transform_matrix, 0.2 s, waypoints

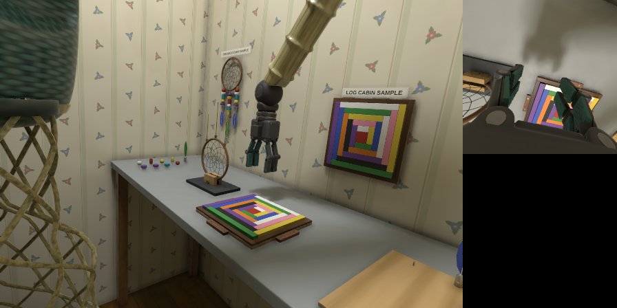R 566 -410 112, 0 0 -100, -50 -87 0, 70. Camera -221 -586 289, 92 33 -18, 35 -93 8
matrix: 0.866 -0.500 -0.003 0.566 -0.500 -0.866 0.001 -0.410 -0.003 0.001 -1.000 0.112; gripper: 0.070

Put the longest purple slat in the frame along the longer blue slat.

done
